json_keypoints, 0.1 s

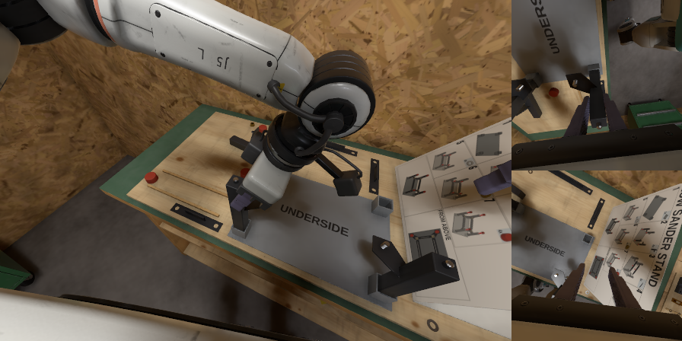R 368 -338 284, 23 -7 -97, 1 -100 7, 54. L 350 71 187, 10 41 -91, -97 26 1, 30. Base. Head 9 49. Camera 147 12 507, 65 10 -75, 15 -99 0
{"right": {"points": [340.5, -329.8, 400.7, 367.4, -301.7, 281.4, 367.9, -375.0, 286.8]}, "left": {"points": [337.4, 22.2, 295.7, 325.6, 77.6, 187.0, 373.6, 64.8, 186.6]}, "base": [0.0, 0.0, 0.000], "head": [0.155, 0.853]}

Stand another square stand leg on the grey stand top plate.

{"right": {"points": [340.2, -329.9, 400.8, 367.2, -301.7, 281.5, 367.6, -375.1, 286.9]}, "left": {"points": [337.1, 21.3, 291.4, 338.8, 73.6, 182.9, 358.5, 68.4, 182.6]}, "base": [0.0, 0.1, 0.000]}
